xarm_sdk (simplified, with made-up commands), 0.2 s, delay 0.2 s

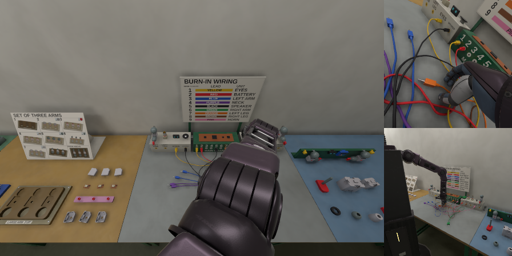R 172 -487 12, 6 9 -99, 83 -56 0, 26, tips 12 19 104, 20 61 105, 5 56 104, -8 33 55, -18 34 49. Base. Head -60 46. Camera 89 -73 795, 35 -60 -72, -87 -50 0
arm.set_servo_cartesian([172.2, -486.6, 12.2, -179.8, -6.1, 56.1])
arm.set_gripper_position(278)
arm.move_thumb(12.5, 19.4, 104.1)
arm.move_index(19.7, 60.6, 104.7)
arm.move_middle(5.2, 56.3, 104.4)
arm.move_ring(-8.1, 33.3, 54.6)
arm.move_little(-18.2, 33.6, 48.7)
base.move(0.0, 0.0, 0.0)
head.move(-59.9, 46.1)

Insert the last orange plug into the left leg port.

arm.set_servo_cartesian([173.6, -483.5, 33.4, -179.8, -6.1, 56.1])
arm.set_gripper_position(286)
arm.move_thumb(12.6, 19.7, 104.4)
arm.move_index(20.3, 59.1, 105.3)
arm.move_middle(5.2, 60.0, 105.4)
arm.move_ring(-8.2, 33.3, 55.1)
arm.move_little(-17.3, 32.6, 49.8)
base.move(-0.1, -0.1, 0.0)
head.move(-59.8, 46.1)
